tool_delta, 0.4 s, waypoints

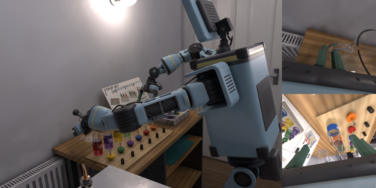R 4 450 1457, -34 87 -37, 73 0 -68, 110. L -385 523 1194, -62 59 53, 59 -10 80, 14. Base. Camera 1470, -1 26 97, 100 5 0

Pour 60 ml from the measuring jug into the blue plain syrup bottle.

R500500499 L501500499499500498486 B500500500
